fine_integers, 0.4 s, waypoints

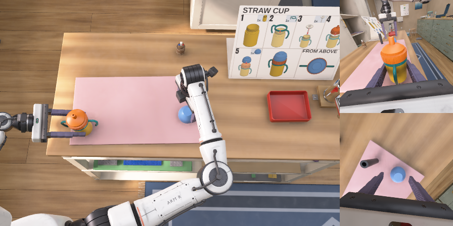R 352 -618 71, 0 1 -100, -100 -5 0, 92. L 448 -240 58, -30 -90 -33, -95 31 1, 66. Camera -8 -388 1177, 31 -14 -94, -39 -92 0
35227,-61806,7095,-22730,21663,106,9209,44843,-23984,5775,11711,-16135,8275,6632

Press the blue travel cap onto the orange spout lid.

35088,-61746,6605,-22721,21659,18,9209,44834,-23998,5777,11699,-16123,8272,5789
